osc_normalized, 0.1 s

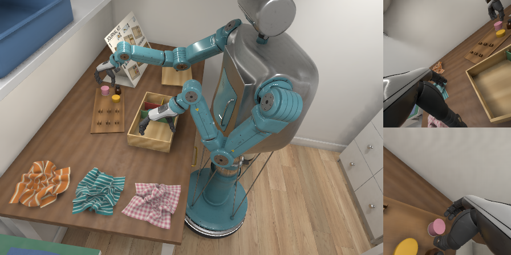R 641 -344 84, -1 0 -100, 93 -37 -1, 53, tips 15 13 124, 21 80 126, 4 81 126. L 401 92 179, -1 0 -100, -100 0 1, 96, tips 15 12 123, 21 -106 124, 4 -106 125. Base. Camera 465 742 853, -20 -69 -70, -98 15 14

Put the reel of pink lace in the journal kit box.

[0.017, -0.008, -0.016, 0.000, 0.000, 0.000, -0.10, 0.000, 0.000, 0.000, 0.000, 0.000, 0.000, 0.000, 0.000, 0.000, 0.000, 0.000, 0.000, 0.000, 0.000, 0.000, -1.00, 0.000, 0.000, 0.000, 0.000, 0.000, 0.000, 0.000, 0.000, 0.000, 0.000, 0.000, 0.000]
